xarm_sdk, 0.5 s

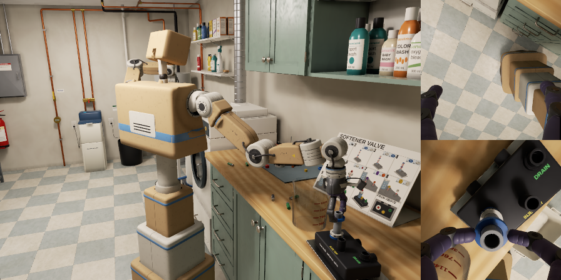R 46 -818 119, 1 -12 -99, -100 -5 0, 37, tips 0 -26 130, 0 27 131. L 365 367 276, 0 0 -100, 0 -100 0, 126, tips 0 75 146, 0 -74 147. Base. Camera -903 -1154 642, 70 66 -26, 68 -73 -2
right.set_servo_cartesian([46.3, -818.1, 118.7, -179.9, -7.1, -87.0])
right.set_gripper_position(248)
right.move_thumb(0.0, -26.1, 129.8)
right.move_index(0.0, 27.3, 130.6)
left.set_servo_cartesian([364.9, 366.6, 276.2, -179.9, 0.1, 0.0])
left.set_gripper_position(850)
left.move_thumb(0.0, 74.6, 146.0)
left.move_index(0.0, -74.0, 146.6)
base.move(0.0, 0.0, 0.0)

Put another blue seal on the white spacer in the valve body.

right.set_servo_cartesian([46.3, -818.0, 75.6, -179.9, -7.2, -87.0])
right.set_gripper_position(150)
right.move_thumb(0.0, -23.5, 129.0)
right.move_index(0.0, 23.2, 129.8)
left.set_servo_cartesian([365.0, 366.5, 276.2, -180.0, 0.1, 0.0])
base.move(-0.1, -0.1, 0.0)
